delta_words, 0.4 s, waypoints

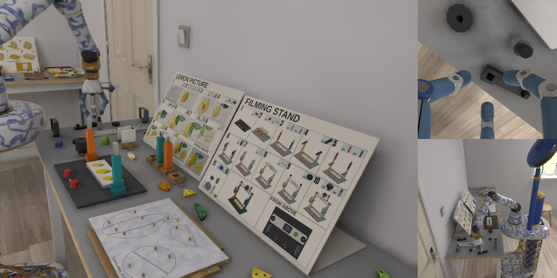R -482 416 1465, -1 100 -1, -71 -1 -71, 47, tips 0 -32 147, 27 15 146, -27 16 146. Base. Camera 476, 1 33 94, 100 -4 0

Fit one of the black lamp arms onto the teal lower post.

R left 1 down 41 near 2 tipaway 0 close 1t500501499i501501500m500499500 B500500500
